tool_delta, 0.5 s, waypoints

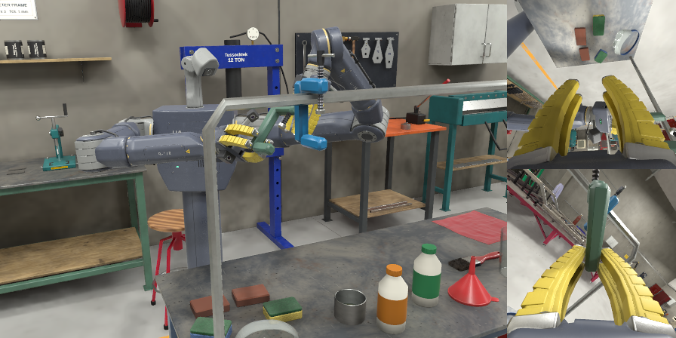R 6 193 943, 48 -17 -86, -73 -62 -29, 20. L 105 208 1136, -35 93 -13, 37 1 -93, 38. Camera 704, -1 26 97, 100 3 0

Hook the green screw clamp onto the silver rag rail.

R507557561488514567483 L500500500500500500499
